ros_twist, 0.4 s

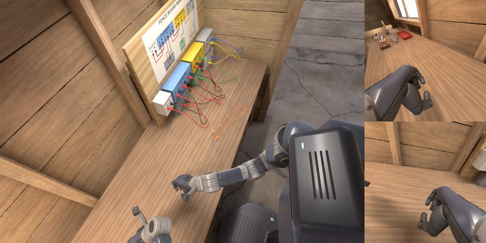R 450 45 130, 15 41 -90, 94 -34 0, 10, tips 18 29 106, 18 65 108, 6 44 74, -10 40 66, -21 39 60. L 554 279 114, 42 -14 -90, -30 -95 0, 10, tips 18 -29 106, 17 -65 108, 7 -43 74, -10 -40 66, -21 -39 59. Base. Camera 201 185 1047, 37 -46 -81, -89 -43 -16

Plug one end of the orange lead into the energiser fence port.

right_twist: {linear: {x: 0.000, y: 0.000, z: 0.000}, angular: {x: 0.00, y: 0.00, z: 0.00}}
right_gripper: {position: 0.010}
right_thumb: {thumb_x: 0.000, thumb_y: 0.000, thumb_z: 0.000}
right_index: {index_x: 0.000, index_y: 0.000, index_z: 0.000}
right_middle: {middle_x: 0.000, middle_y: 0.000, middle_z: 0.000}
right_ring: {ring_x: 0.000, ring_y: 0.000, ring_z: 0.000}
right_little: {little_x: 0.000, little_y: 0.000, little_z: 0.000}
left_twist: {linear: {x: -0.001, y: 0.001, z: 0.000}, angular: {x: -0.01, y: 0.00, z: 0.00}}
left_gripper: {position: 0.010}
left_thumb: {thumb_x: 0.000, thumb_y: 0.000, thumb_z: 0.000}
left_index: {index_x: 0.000, index_y: 0.000, index_z: 0.000}
left_middle: {middle_x: 0.000, middle_y: 0.000, middle_z: 0.000}
left_ring: {ring_x: 0.000, ring_y: 0.000, ring_z: 0.000}
left_little: {little_x: 0.000, little_y: 0.000, little_z: 0.000}
cmd_vel: {linear: {x: 0.000, y: -0.099}, angular: {z: 0.000}}
